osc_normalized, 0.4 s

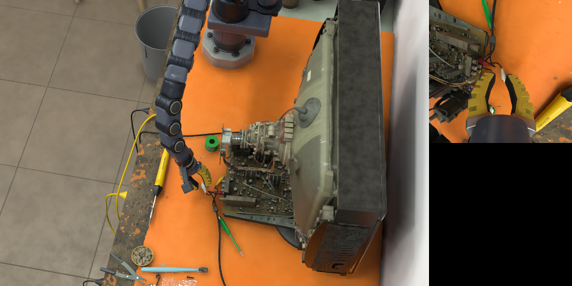R 506 6 55, 9 42 -90, 24 -89 -39, 20. Camera 1390 167 1752, -51 -7 -86, -18 98 2

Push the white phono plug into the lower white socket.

[0.015, 0.030, -0.023, -0.464, 0.162, 0.275, 0.59]
